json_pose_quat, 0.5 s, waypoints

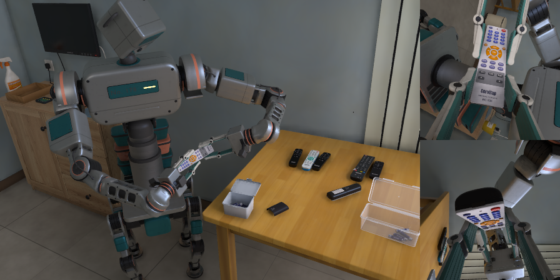R 410 180 158, -72 68 15, -12 -34 93, 44. L 399 240 178, -41 -84 -36, -12 -34 93, 44. Camera 1722 -11 923, -87 18 -46, 24 97 -8
{"right": {"position": [0.410, 0.180, 0.158], "rotation": [0.181, 0.353, -0.546, -0.738], "gripper": 0.044}, "left": {"position": [0.399, 0.240, 0.178], "rotation": [0.550, 0.806, -0.168, -0.141], "gripper": 0.044}}

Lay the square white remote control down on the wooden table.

{"right": {"rotation": [0.184, 0.355, -0.545, -0.737], "gripper": 0.066}, "left": {"gripper": 0.035}}
